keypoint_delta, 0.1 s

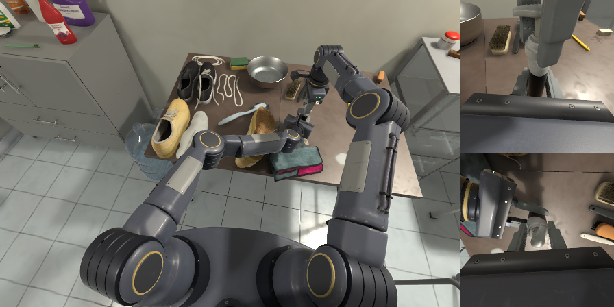R 308 650 615, 0 100 0, 7 0 100, 36. L 316 717 618, 49 34 80, 85 0 -53, 28. Camera 1492, 0 85 52, 100 0 0

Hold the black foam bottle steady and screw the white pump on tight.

R500500500490500508510500493 L500500500496500503504500498
